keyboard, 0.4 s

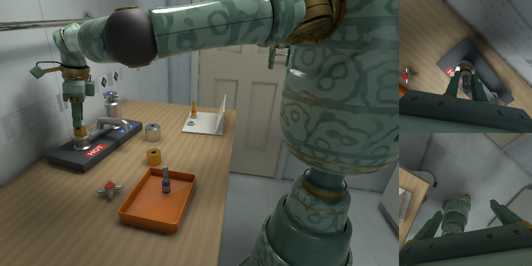R 361 206 1094, 0 100 0, 81 0 58, 110. L -333 291 629, -12 99 -5, -30 1 96, 26. Base. Camera 409, 2 45 89, 100 -3 0

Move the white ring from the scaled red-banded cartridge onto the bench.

L> r16 x7
